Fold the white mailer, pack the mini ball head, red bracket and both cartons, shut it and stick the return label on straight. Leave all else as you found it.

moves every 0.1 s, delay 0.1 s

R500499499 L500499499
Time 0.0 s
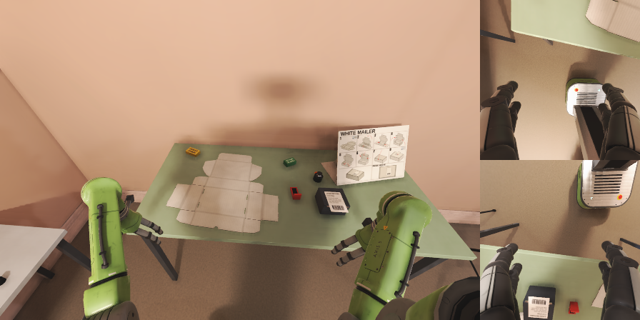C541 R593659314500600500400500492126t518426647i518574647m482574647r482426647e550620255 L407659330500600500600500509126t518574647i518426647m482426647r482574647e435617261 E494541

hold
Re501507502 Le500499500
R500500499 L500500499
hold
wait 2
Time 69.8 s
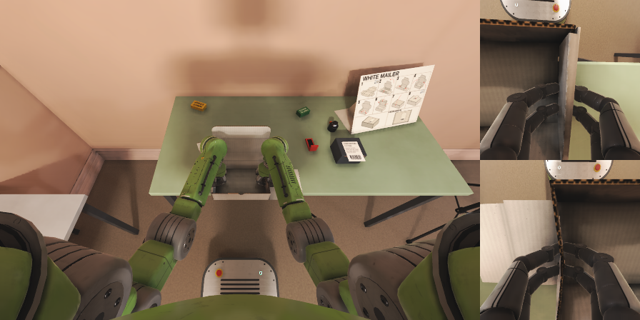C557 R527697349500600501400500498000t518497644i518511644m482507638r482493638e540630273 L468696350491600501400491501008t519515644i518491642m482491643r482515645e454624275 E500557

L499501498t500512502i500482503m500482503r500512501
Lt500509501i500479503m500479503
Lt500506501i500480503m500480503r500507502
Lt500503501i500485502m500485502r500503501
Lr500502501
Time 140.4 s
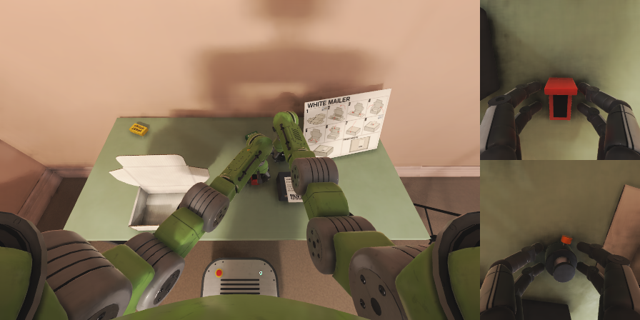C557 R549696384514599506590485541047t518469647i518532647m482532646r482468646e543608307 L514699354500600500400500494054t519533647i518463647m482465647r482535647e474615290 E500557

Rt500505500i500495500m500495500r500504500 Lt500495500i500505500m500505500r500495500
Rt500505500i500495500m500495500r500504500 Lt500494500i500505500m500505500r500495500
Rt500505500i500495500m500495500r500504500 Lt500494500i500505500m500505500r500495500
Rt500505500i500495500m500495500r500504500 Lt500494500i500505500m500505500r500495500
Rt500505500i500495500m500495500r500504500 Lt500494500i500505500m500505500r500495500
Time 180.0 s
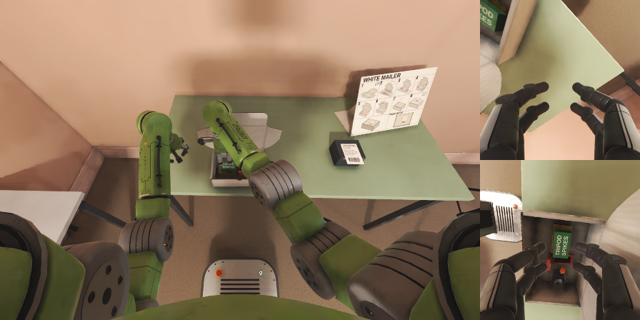C557 R480667363505600498474503596047t518468647i518532647m482531647r482468646e515598298 L429661364492595531412508453029t518523645i518479645m482479645r482521645e443618270 E500557

R499460490494458491500 L506494511510539508500t500503501i500495502m500495502r500505502
R500461489494458491500 L508493511510539505500
R500460489494457491500 L509493511510539502500
R500460489494457491500 L510492512511538498500
R499461488494457491500 L511493512510538494500r500501500
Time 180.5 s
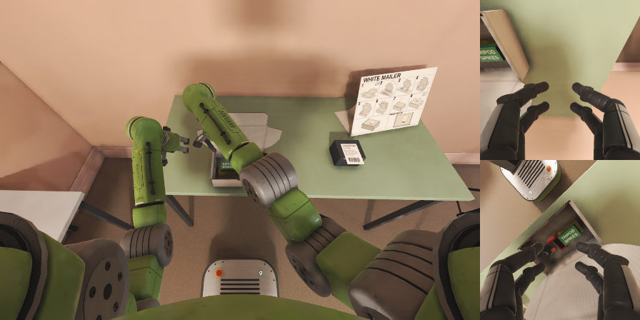C557 R480644358524597500413521544050t518467647i518533647m482533647r482467646e510589295 L435657372518586547404505529036t518526646i518474647m482474647r482526647e441621269 E500557

R500461488494458491500 L512493513510539492500
R500461489494458490500 L513493514510539491500
R501463491495458490500 L514493514509539491500
R501467495496458491500 L514493514509539491500
R501474503498458491500 L513493515509538491500
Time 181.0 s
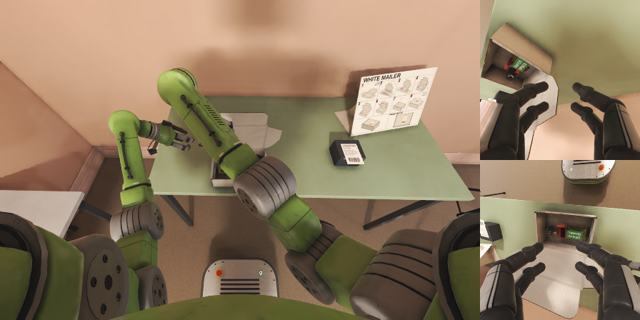C557 R480627354533593514409535478050t518467647i518533647m482533647r482467646e508586288 L442654378557574534442508581036t518526646i518474647m482474647r482526647e432617285 E500557

R501481512500459492500 L512493515509537491500
R501490519503463493500 L510494513508534492500
R501496524504468495500 L509494511507529494500
R502499526505468495500 L508494509507524495500
R502499530506464495500e512517500 L505495505504514498500
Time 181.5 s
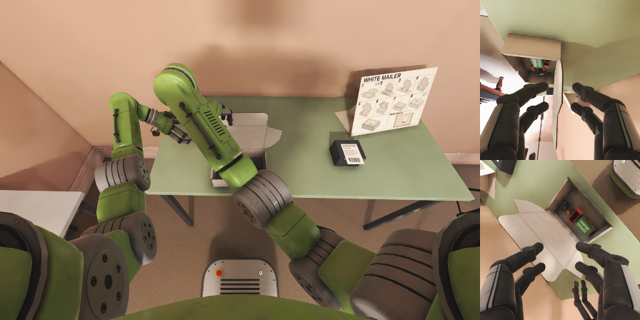C557 R480622365527589538446546430050t518467647i518533647m482533647r482467646e509599288 L448652384579562503497500600036t518526646i518474647m482474647r482526647e424601310 E500557

R502500533508459496500e517515499 L502496500
R502499535509457497500
R502499531508463497500
R501497519506478499500
hold
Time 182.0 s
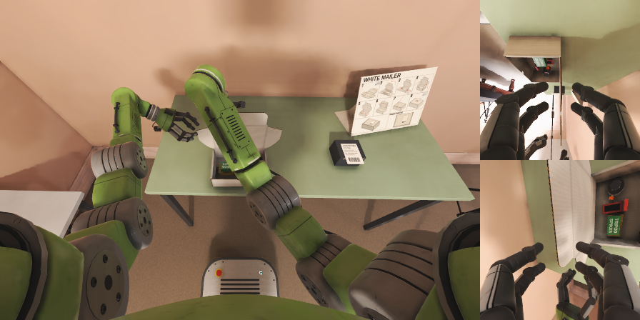C557 R479621382502582557498557418050t518467647i518533647m482533647r482467646e516606289 L448651385579562500501499600036t518526646i518474647m482474647r482526647e423599312 E500557

hold
hold
R501499498
R502499498500500500500
L503498497
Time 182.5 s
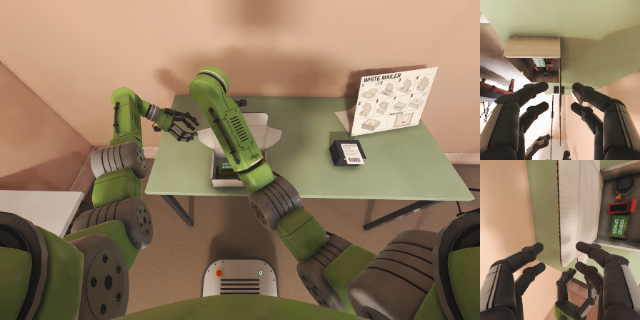C557 R479622382501582557499557418050t518467647i518533647m482533647r482467646e516606289 L448651385579562500501499600036t518526646i518474647m482474647r482526647e424599312 E500557

R503499498
hold
hold
hold
R501502499t500504500i500496500m500496500r500503500 L509505498t500497500i500504500m500505500r500496500
R501505499t500505500i500495500m500495500r500505500 L517511498t500495500i500505500m500506500r500495500
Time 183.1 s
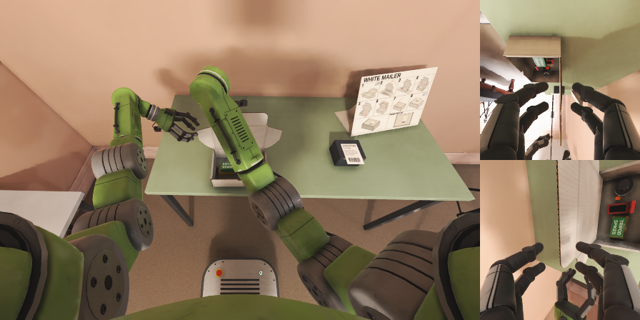C557 R480622382501582557499557418049t518467647i518533647m482533647r482467646e517607288 L448651384579562500501499600036t518526646i518474647m482474647r482526647e424600311 E500557

R502507499t500506500i500495500m500495500 L521514499i500505500r500495500
R502506499i500496500m500496500r500505500 L521512500t500496500i500505500m500506500r500495500
R502506499t500508498i500489497m500488497r500511498 L521513499t500496500i500505500m500506500r500495500
R501506499t500501500i500499500m500498500r500501500 L519513498t500496500i500505500m500506500r500495500
R501506499m500501500r500500501 L512508498t500496500i500505500m500506500r500495500
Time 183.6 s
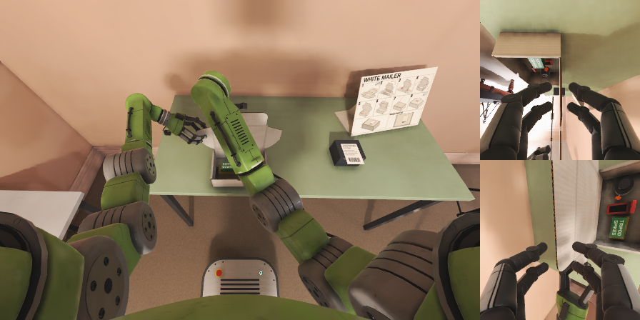C557 R480625382501582557499557418031t518476646i518523646m482523646r482476646e517608288 L458658384579562500501499600022t518519646i518481647m482483647r482519647e429605310 E500557

R501506499 Lt500496500i500506500m500506500r500495500
R501506498 Lt500496501i500506500m500506500r500495500
R501506498 Lt500496501i500506500m500506500r500494500
R501506499 Lt500495500i500506500m500506500r500494500
R502506499 Lt500494500i500506500m500506500r500494500
